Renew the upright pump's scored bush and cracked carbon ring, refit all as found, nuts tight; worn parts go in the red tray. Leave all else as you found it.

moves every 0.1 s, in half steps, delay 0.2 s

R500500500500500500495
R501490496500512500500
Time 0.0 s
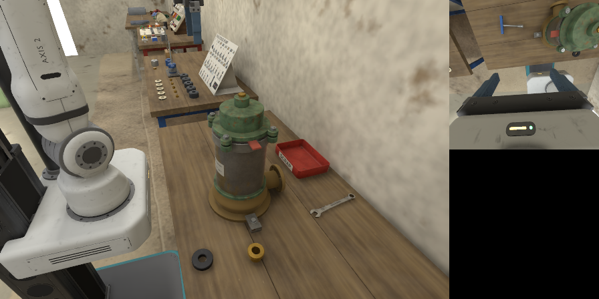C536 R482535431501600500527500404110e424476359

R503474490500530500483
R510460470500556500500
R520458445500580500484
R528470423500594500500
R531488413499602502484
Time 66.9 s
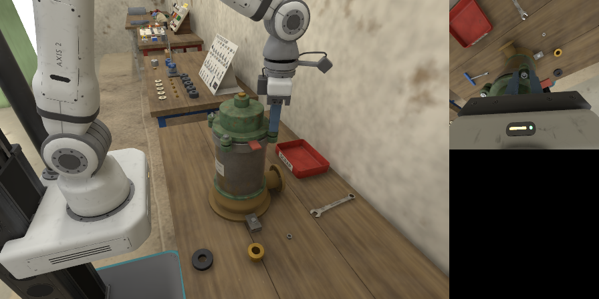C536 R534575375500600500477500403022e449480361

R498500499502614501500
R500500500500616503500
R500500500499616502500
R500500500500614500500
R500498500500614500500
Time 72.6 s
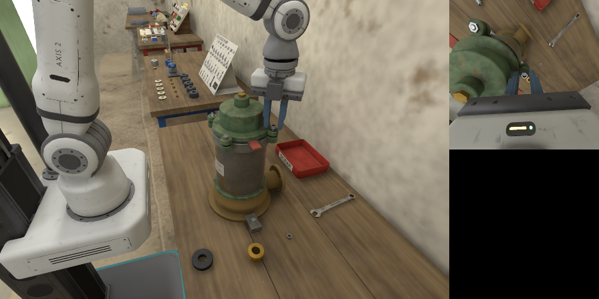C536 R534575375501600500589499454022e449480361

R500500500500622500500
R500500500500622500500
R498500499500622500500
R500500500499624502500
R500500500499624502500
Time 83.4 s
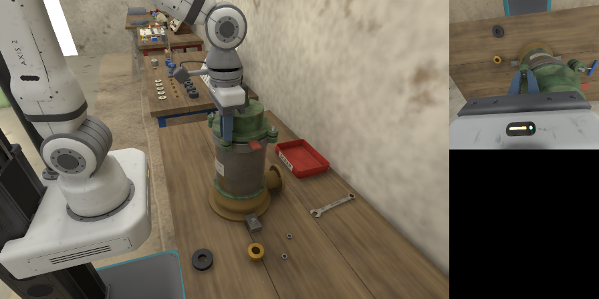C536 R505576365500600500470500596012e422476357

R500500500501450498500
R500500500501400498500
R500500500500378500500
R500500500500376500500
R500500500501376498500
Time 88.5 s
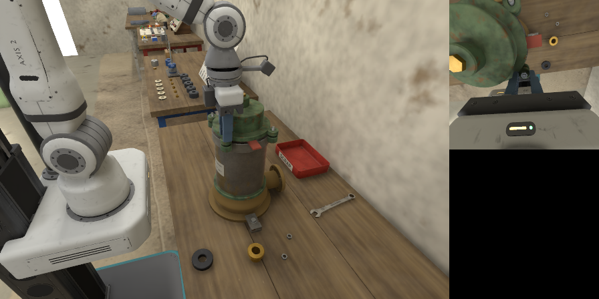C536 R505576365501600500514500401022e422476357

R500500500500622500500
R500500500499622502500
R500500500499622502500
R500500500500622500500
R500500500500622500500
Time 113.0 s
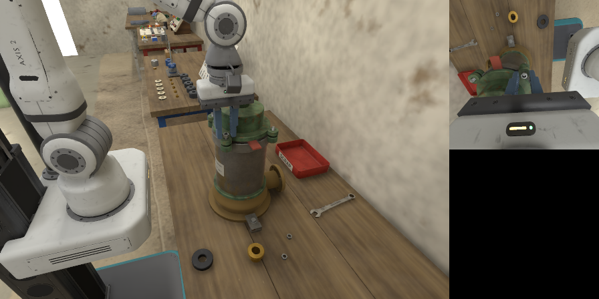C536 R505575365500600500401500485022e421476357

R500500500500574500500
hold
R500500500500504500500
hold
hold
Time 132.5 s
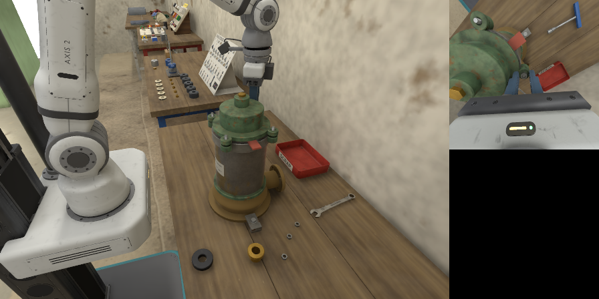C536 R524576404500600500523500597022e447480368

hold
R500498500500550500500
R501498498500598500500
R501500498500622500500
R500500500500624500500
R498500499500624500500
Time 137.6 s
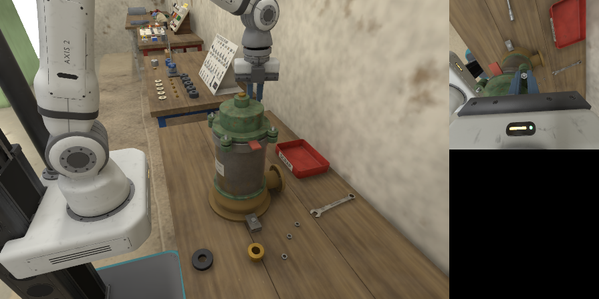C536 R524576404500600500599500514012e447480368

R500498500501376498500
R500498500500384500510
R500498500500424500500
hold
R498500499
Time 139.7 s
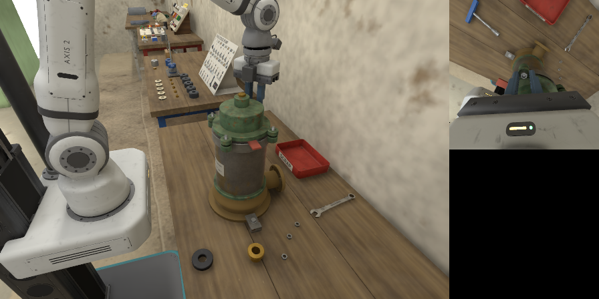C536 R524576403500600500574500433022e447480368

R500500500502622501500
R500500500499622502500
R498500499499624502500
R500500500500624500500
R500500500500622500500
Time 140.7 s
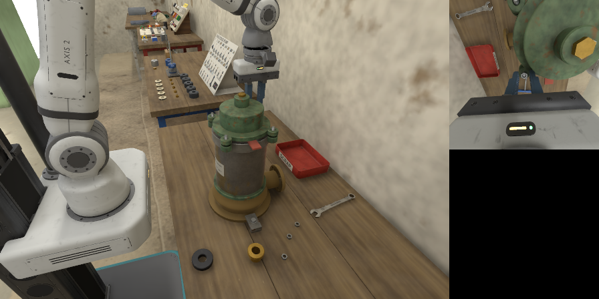C536 R524576404500600500402500481022e447480368

R500500500499614502478
R500500500500574500500
hold
R500498500500504500500
R500500500
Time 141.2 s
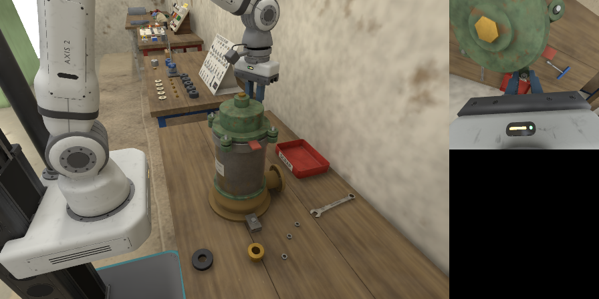C536 R524576404500600500429500570021e447480368

hold
R500500500500492500500
R500500500500450500500
R500500500500404500500
R500500500500382500500
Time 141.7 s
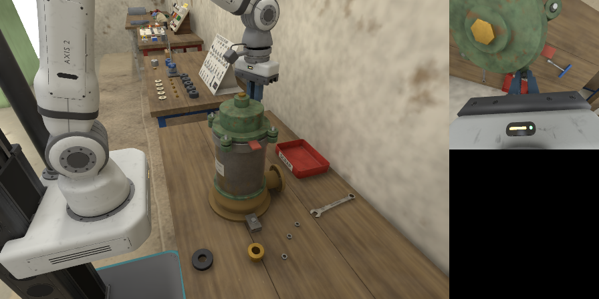C536 R524576404500600500429500570012e447480368

R500500500501378498500
R500500500501376498500
R500500500500376500500
R500500500500376500500
R500500500501376498500
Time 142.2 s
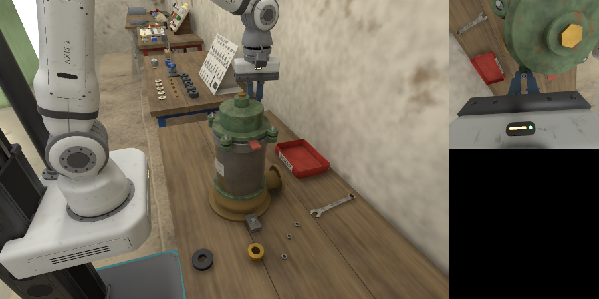C536 R524576404500600500402500479012e447480368

R500500500501374498500
R500500500500374500500
R500500500500376500500
R500500500500376500500
R500500500501376498500
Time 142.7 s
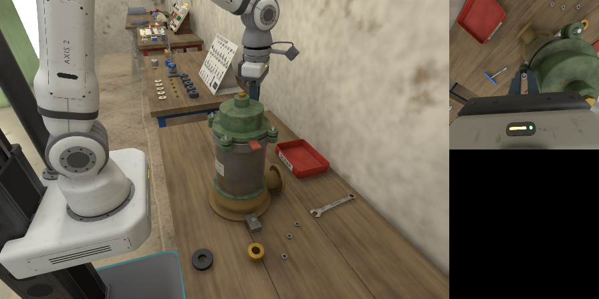C536 R524576404500600500477500403012e447480368

R500500500501376498500
R500500500500376500500
R500500500500376500500
R500500500501376498500
R500500500501376498500
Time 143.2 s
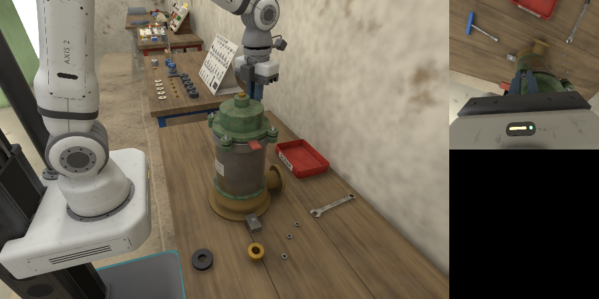C536 R524576404500600500577500436012e447480368

R500500500501376498500
R500500500500376500500
R500500500501376498500
R500500500501374498500
R500500500501374498500
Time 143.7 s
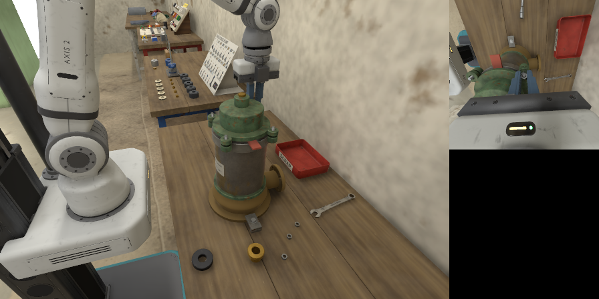C536 R524575404500600500591500542012e447480368

R500500500501384498510
R500500500500426500500
hold
R500500500500496500500
R500498500501500498500
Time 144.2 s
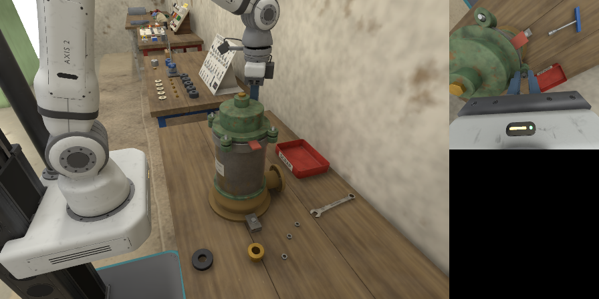C536 R524575404500600500515500599020e447480368

hold
hold
hold
R500500500500550500500
R498500499499598502500
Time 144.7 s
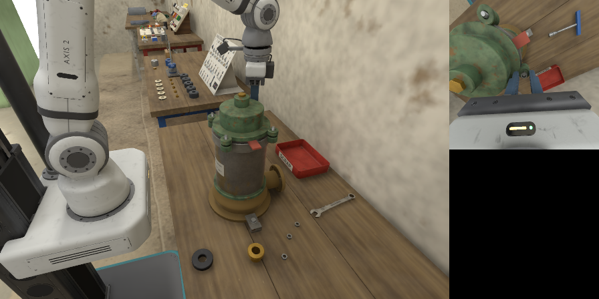C536 R524575404500600500513500599022e447480368

R498500499499620502500
R500500500500622500500
R500500500500624500500
R500500500499624502500
R500500500499624502500
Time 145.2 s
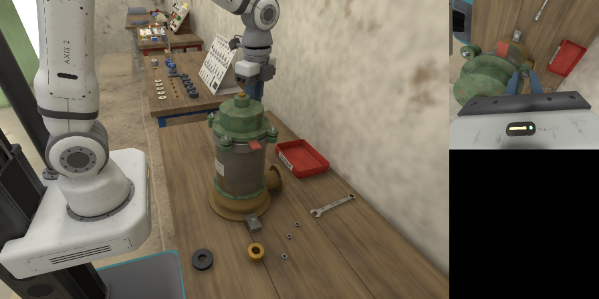C536 R524575403500600500579500561022e447480368

R500500500500622500500
R500498500500622500500
R500498500500622500500
R500500500499624502500
R500500500499624502500
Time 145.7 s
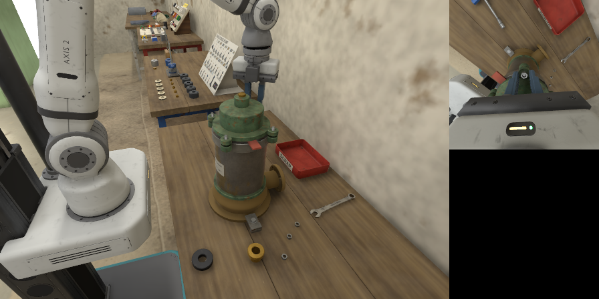C536 R524575403500600500590500457022e447480368

R500500500500624500500
R500500500500622500500
R497500500500622500500
R500500500500622500500
R500500500500624500500
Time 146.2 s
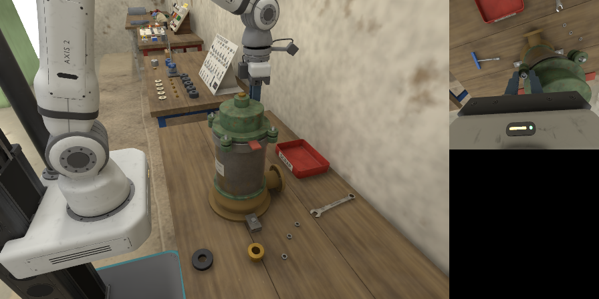C536 R524575403500600500501500400022e447480368

R500500500502624501500
R500500500502622501500
R500500500499622502500
R500498500499624502500
R500500500500624500500
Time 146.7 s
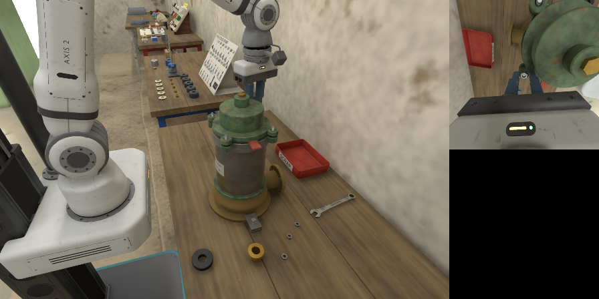C536 R524575404500600500411500454022e447480368

R500500500500622500500
R500500500500614500478
R500500500499574502500
hold
R500498500500504500500
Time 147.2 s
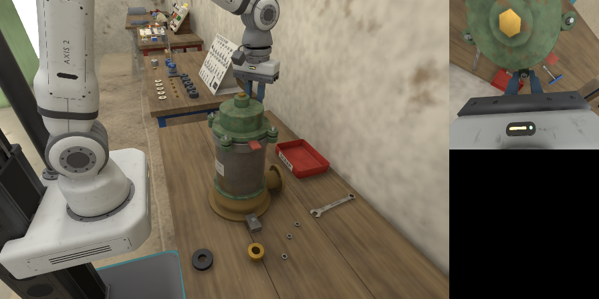C536 R524576404500600500418500558022e447480368

hold
hold
R500498500500492500500
R500498500500450500500
R500498500501406498500
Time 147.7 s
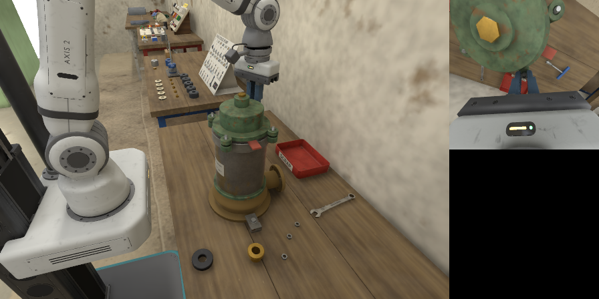C536 R524575404500600500426500567012e447480368

R500498500501382498500
R500498500501376498500
R500498500500374500500
R500498500501376498500
R500498500501376498500
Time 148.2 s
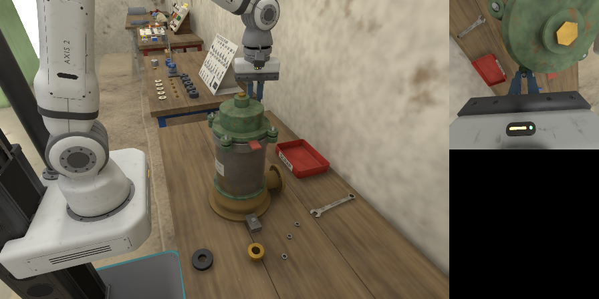C536 R524575403500600500401500484012e447480368

R500498500501376498500
R500498500500376500500
R500498500500376500500
R500498500501376498500
R500498500501376498500
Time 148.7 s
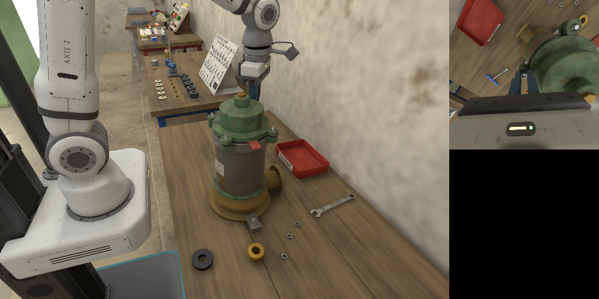C536 R524575404500600500471500404012e447480368

R498498499501376498500
R498498499500376500500
R498498499500376500500
R498498499500374500500
R498498499501374498500
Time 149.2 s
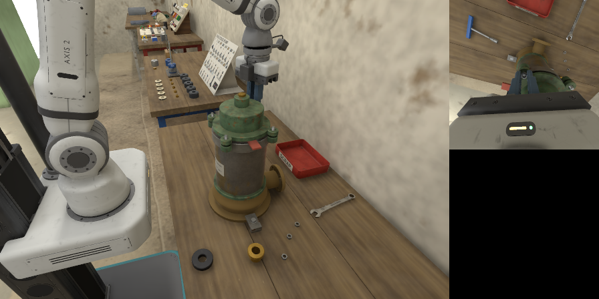C536 R524575404500600500573500432012e447480368

R498498499501376498500
R500498500500376500500
R500498500500376500500
R500498500501376498500
R500498500501376498500
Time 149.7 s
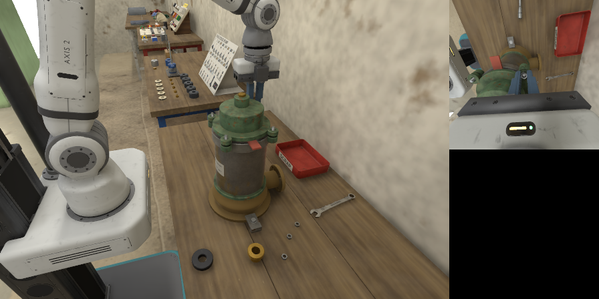C536 R524575404500600500593500537012e447480368

R500498500501376498500
R500498500501384498510
R500498500501426498500
R500498500500470500500
hold
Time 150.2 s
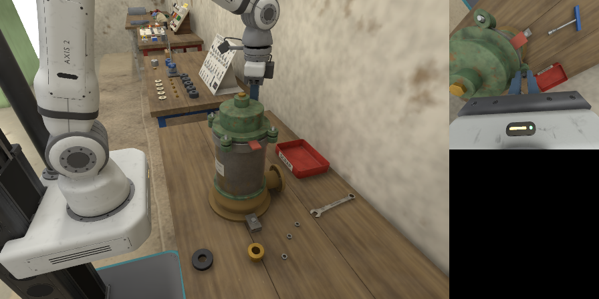C536 R524575404500600500513500599012e447480368

hold
hold
R500500500500550500500
R500500500500598500500
R500500500500620500500
R498500499500620500500
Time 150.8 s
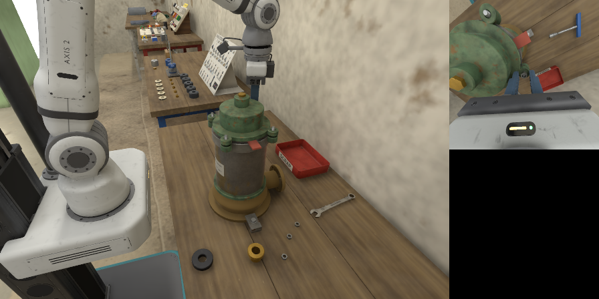C536 R524575404500600500520500598022e447480368

R498500499500620500500
R500500500499622502500
R500500500499622502500
R500500500499622502500
R500500500500622500500
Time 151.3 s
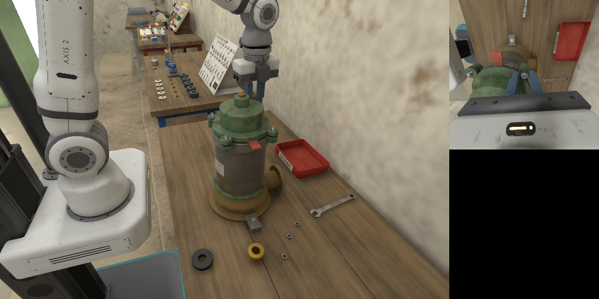C536 R524575403500600500596500528022e447480368

R500500500500622500500
R500500500500620500500
R500498500499620502500
R500498500499622502500
R500500500500622500500
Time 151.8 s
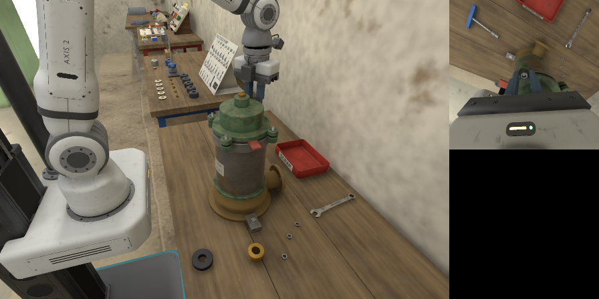C536 R524575404500600500569500428022e447480368

R500500500500620500500
R498500499500620500500
R500500500500622500500
R500500500500622500500
R500498500500622500500
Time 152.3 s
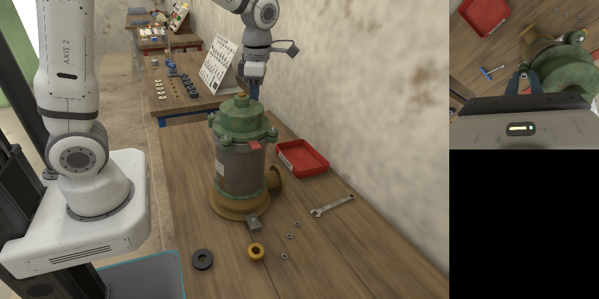C536 R524575403500600500468500405022e447480368

R500500500502622501500
R500500500500622500500
R500500500499620502500
R499500502499620502500
R500500500500614500478
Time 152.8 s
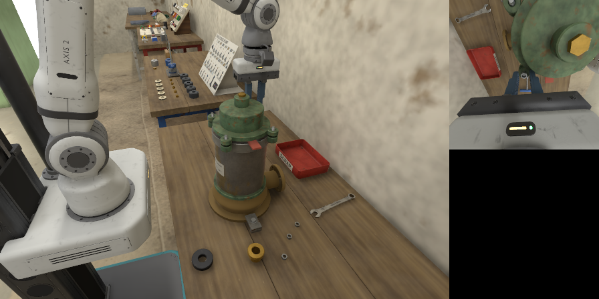C536 R524575403500600500401500486022e447480368

R498498499500574500500
hold
R500500500500504500500
hold
hold
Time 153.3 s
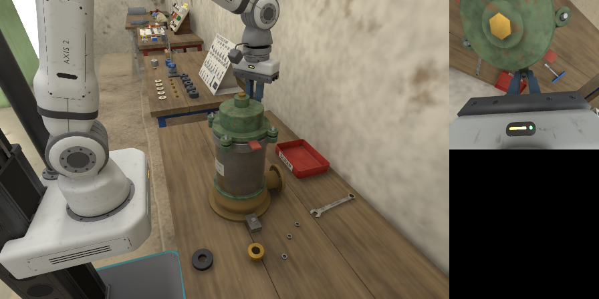C536 R524575403500600500419500558013e447480368

hold
hold
R500500500500492500500
R500500500500450500500
R500500500500404500500
R499500502501380498500
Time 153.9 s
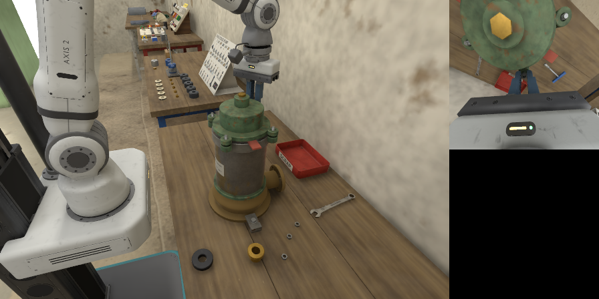C536 R524575403500600500417500556012e447480368

R499500502501376498500
R499500502500376500500
R499500502500376500500
R499500502500376500500
R499500502500376500500
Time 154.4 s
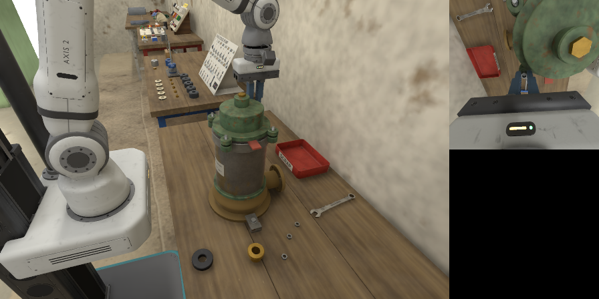C536 R524575403501600500408500461012e446479368

R497500500500376500500
R497500500500376500500
R497500500500376500500
R497500500500376500500
R497500500500376500500
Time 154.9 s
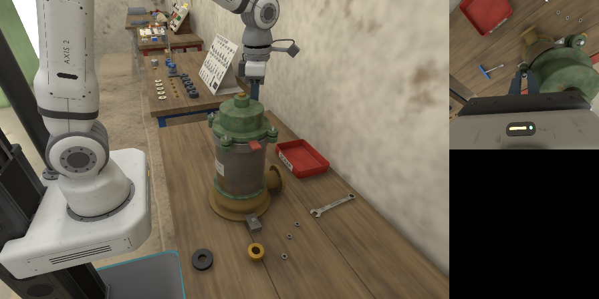C536 R525575404501600500495500400012e446479368

R498500499500376500500
R498500499500376500500
R498500499500376500500
R498500499500376500500
R498500499500376500500
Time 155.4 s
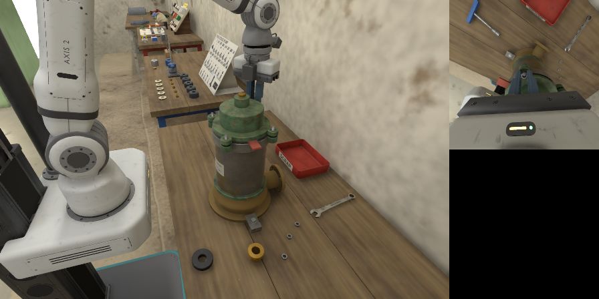C536 R524575404500600500587500451012e447480368

R498500499500374500500
R498500499501374498500
R500500497501376498500
R500500497500384500500
R501498498500426500500
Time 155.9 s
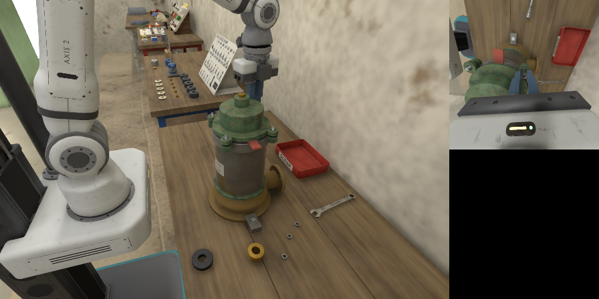C536 R524575404500600500581500558012e446480368

R500496500500472500500
R500492500
R500492500
hold
R500498500
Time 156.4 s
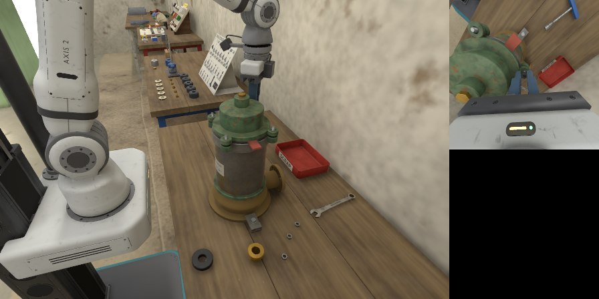C536 R524574404500600500539500592012e446479368

hold
hold
R504484498
R512470494
R537472481
R561486466
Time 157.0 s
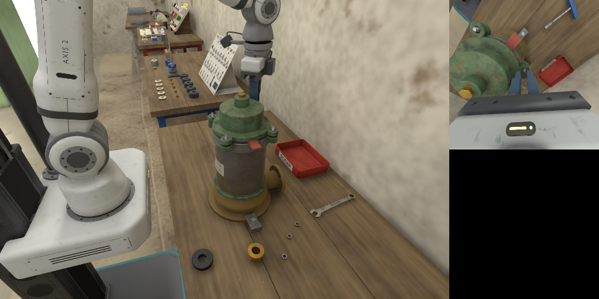C536 R525571403500600500539500592012e446479368

R579506447
R578522431500502500500
R566536420501516498500
R553548415500534497500
R534558413498566499500
